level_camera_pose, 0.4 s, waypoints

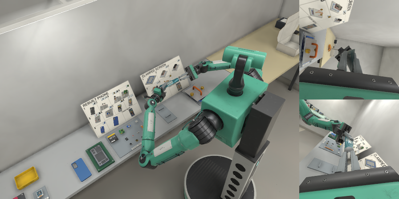R 129 1103 1294, -86 2 -50, -39 -66 64, 10. L 12 1103 1227, 53 -6 84, -6 -100 -3, 11. Base. Camera 1357, -7 71 70, 100 9 0
R532776574414502450461434564010 L503776557553494584494400497011 B500500500

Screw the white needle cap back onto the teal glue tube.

R532776573414503450450505586007 L503776557553494584494400496010
